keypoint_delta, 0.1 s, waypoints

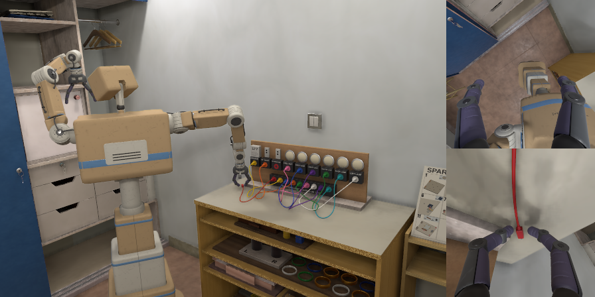R 82 717 2030, 6 93 37, -99 0 15, 24, tips 0 -20 146, 0 20 147. L -793 153 1938, -4 99 15, 95 0 30, 126, tips 0 75 146, 0 -74 147. Base. Camera 741, -1 23 97, 100 5 0

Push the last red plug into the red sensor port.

R494508500501500501491500499t500499500i500500500 L499500500501500499501500499 B500500500
